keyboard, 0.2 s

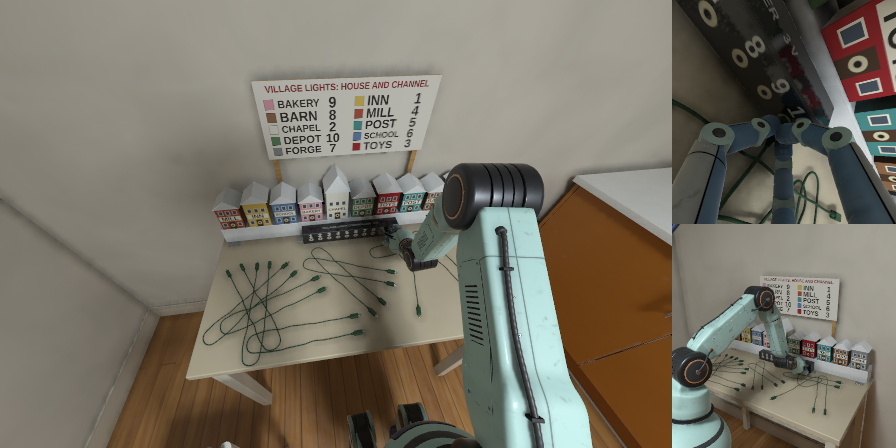R 225 666 606, -9 52 85, 84 -43 34, 1, tips 0 -13 145, 0 0 139, -11 6 145. Base. Camera 1503, 0 71 70, 100 0 0

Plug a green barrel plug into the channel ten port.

> x1 thumb 0 -4 3 index 2 1 2 middle -4 2 4
